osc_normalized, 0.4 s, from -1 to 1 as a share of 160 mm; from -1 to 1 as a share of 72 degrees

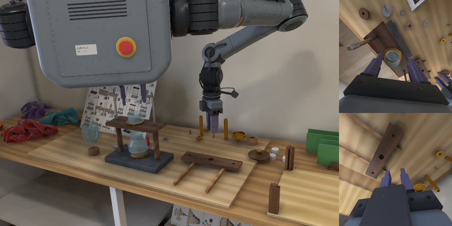R 300 -299 141, -1 1 -100, 97 25 -1, 28. L 339 1 262, 1 0 -100, 27 -96 0, 69. Base. Camera -848 -170 611, 94 3 -33, 1 -100 -7

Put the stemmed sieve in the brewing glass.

[0.000, 0.000, 0.000, 0.000, 0.000, 0.000, 0.40, 0.479, 0.118, 0.015, -0.001, -0.002, 0.000, 0.38, 0.000, 0.000, 0.000]
